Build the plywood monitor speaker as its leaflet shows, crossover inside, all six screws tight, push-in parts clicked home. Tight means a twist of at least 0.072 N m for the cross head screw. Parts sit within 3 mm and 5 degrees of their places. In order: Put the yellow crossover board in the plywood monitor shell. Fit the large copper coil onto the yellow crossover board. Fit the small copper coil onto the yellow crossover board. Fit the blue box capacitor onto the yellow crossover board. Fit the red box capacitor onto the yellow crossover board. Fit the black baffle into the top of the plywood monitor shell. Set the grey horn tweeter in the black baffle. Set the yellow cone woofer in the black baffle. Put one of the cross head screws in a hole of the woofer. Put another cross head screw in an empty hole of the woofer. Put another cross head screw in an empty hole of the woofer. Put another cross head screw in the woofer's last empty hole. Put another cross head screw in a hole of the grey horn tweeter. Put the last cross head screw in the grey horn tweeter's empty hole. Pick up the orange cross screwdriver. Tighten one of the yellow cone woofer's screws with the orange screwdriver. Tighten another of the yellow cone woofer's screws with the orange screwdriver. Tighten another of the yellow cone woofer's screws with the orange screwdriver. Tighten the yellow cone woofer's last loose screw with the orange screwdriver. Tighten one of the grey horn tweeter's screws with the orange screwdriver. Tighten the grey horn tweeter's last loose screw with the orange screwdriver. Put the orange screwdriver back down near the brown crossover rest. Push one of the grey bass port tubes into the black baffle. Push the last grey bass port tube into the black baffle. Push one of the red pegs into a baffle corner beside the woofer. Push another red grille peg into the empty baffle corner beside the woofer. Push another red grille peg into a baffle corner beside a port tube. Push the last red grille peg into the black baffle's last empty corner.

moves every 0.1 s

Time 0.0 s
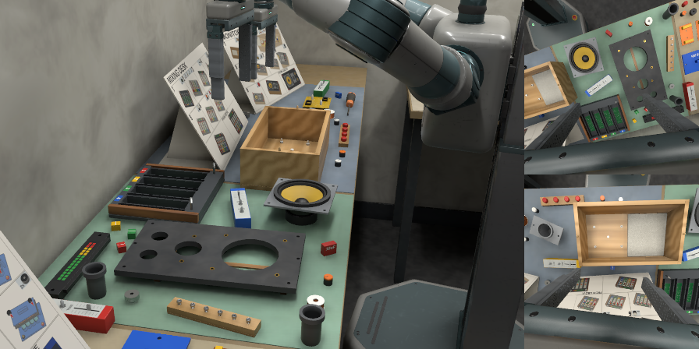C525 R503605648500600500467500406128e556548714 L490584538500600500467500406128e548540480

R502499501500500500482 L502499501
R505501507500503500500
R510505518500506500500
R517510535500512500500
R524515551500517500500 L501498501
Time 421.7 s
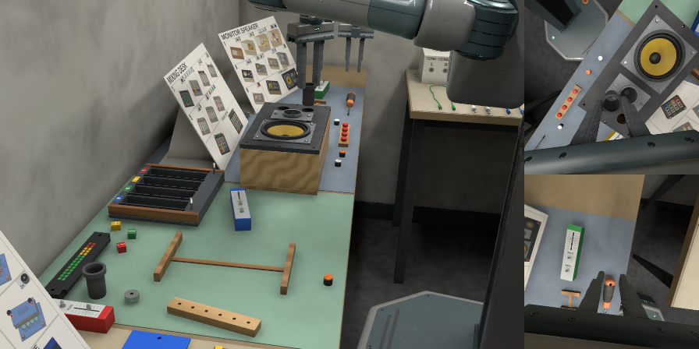C525 R588641792500600500599500483032e665551760 L537615650501600499418500442041e511536570

L504518534
L502514517
L501508506
hold
hold
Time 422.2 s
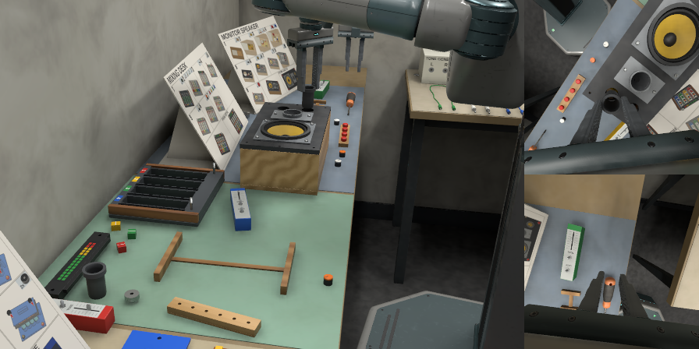C525 R588641792500600500599500483032e665551760 L537620659500600500418500442041e513540578

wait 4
L501499498
hold
hold
hold
L500500498
L500502497
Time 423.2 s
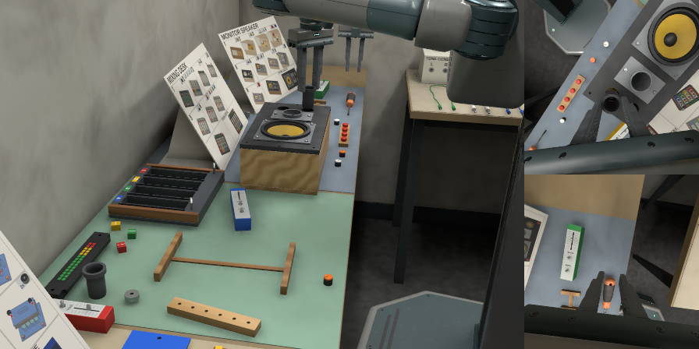C525 R588641792500600500599500483032e665551760 L538620659500600500418500442041e513540578

L500508497
L501515498
L501521498
L501523499
L501524498
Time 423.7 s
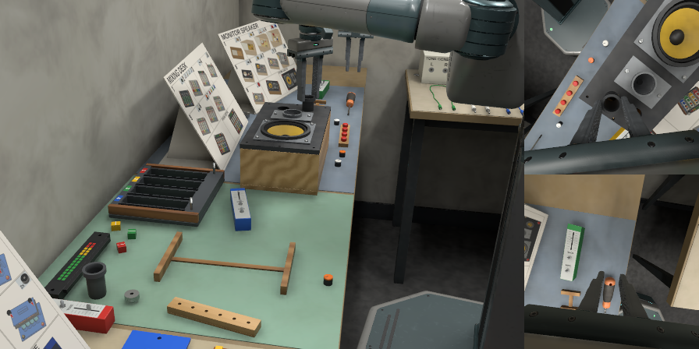C525 R588641792500600500599500483032e665551760 L538628659500600500418500442041e513545578

L501522499
L501519499
L500515499
L500512498
L501510498
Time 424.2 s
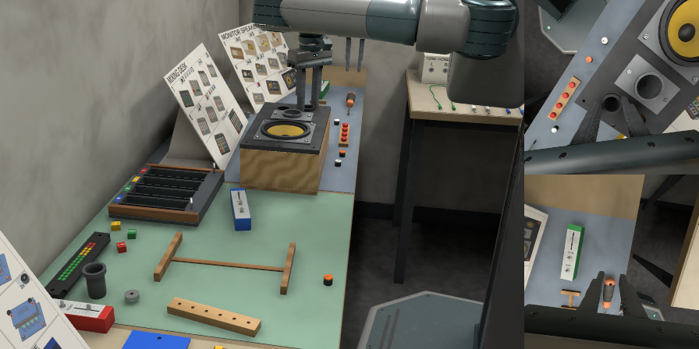C525 R588640792500600500599500483032e665551760 L538634659500600500418500442041e513550579

hold
L501509498
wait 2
L501502499
L501497499
L501496499
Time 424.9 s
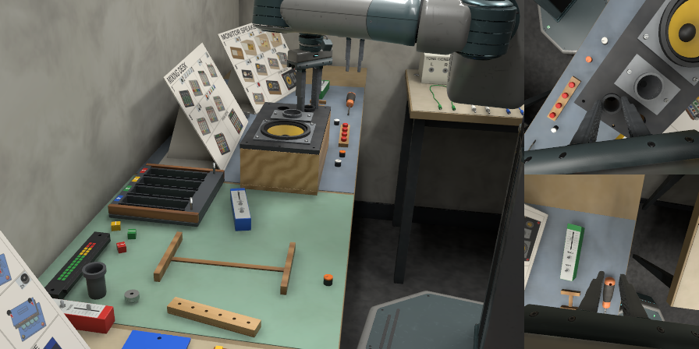C525 R588641792500600500599500483032e665551760 L538635659500600500418500442041e513550579

Le501495502
hold
hold
hold
L501496499500501500510
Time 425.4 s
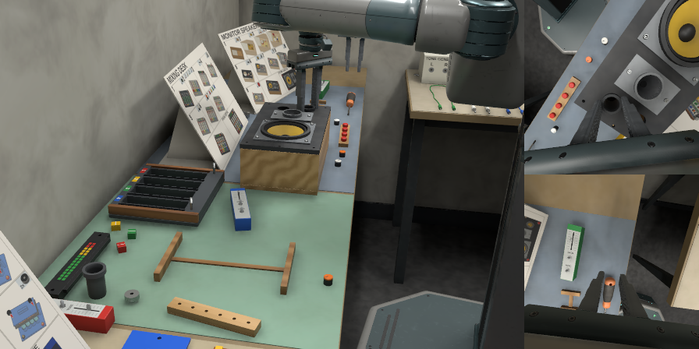C525 R588641792500600500599500483032e665551760 L538635659500600500418500442041e513549579

L501496499500501500508
hold
hold
L500498498
L499489496
